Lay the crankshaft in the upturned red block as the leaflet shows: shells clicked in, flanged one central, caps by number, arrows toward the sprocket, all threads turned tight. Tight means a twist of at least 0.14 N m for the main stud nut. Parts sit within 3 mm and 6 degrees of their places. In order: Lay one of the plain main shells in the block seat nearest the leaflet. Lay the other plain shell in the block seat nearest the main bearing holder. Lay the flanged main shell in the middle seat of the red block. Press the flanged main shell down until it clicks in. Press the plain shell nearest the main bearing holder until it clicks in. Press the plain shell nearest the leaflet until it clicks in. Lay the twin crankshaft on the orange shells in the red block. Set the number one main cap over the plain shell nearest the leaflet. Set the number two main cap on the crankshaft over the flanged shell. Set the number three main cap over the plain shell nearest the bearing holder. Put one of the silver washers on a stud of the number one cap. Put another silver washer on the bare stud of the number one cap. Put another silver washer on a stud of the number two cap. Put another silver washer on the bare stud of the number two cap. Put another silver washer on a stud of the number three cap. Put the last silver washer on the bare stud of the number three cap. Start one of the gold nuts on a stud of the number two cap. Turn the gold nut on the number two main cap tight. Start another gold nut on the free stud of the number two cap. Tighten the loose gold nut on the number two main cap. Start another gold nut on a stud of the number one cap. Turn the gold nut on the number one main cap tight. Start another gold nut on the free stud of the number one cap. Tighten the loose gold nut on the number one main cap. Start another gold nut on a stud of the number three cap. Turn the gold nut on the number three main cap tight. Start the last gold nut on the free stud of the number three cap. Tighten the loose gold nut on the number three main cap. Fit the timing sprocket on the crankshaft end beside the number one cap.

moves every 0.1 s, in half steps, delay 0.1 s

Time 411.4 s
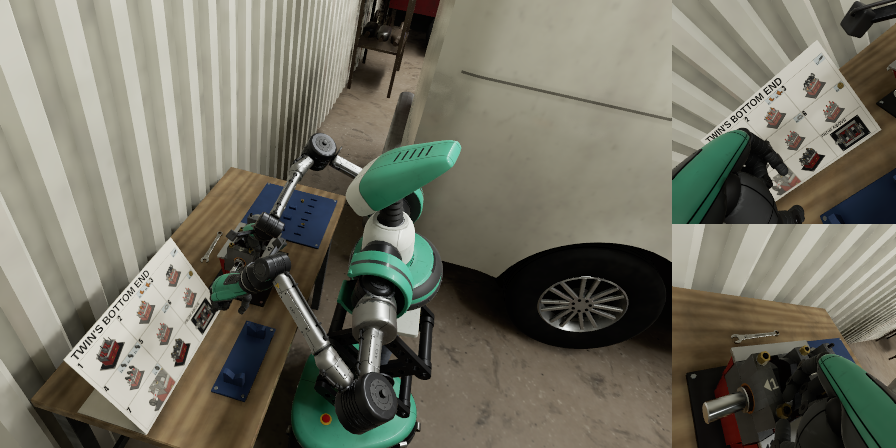C539 R465734488500600500454500589009t515529607i519563609m507544565r490542557l478542552e510668542 L464707413500600500597500476022t515479624i515428625m506457574r490460566l479461560e542692350

Rt502501499m500500506r500497504l501498505
R501496502t501499500i499501500m500501505r500498504l501499504
R502478504500498500500i499501500l501499503e508482503
R503458512500492500500l500500502
R512458545500472500500r500501501
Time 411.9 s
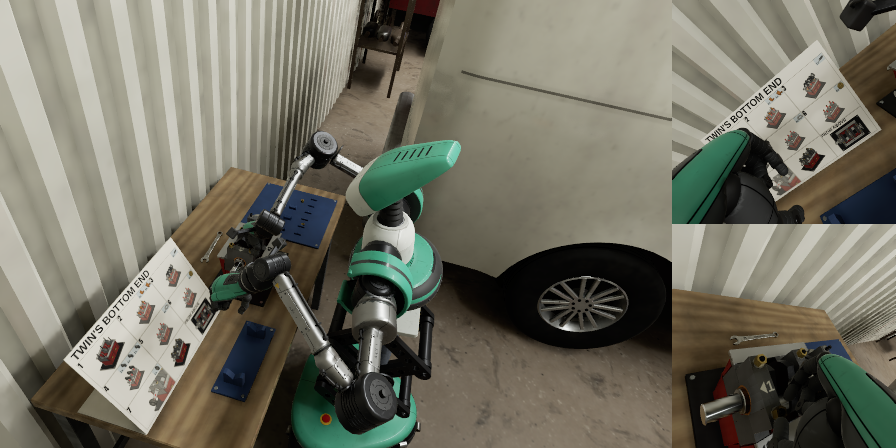C539 R465732488500600500453500588009t517529607i517565608m507543574r490539564l479539558e510666542 L464708413500600500597500476022t515479624i515428625m506457574r490460566l479461560e542692350

R522470580500452500500r500501501
R531480607499436498500r500501501
R535486621501428497500r500500501e603504662
R537490624502426499500r500500501e628528659
R538490622500424500500e651556646
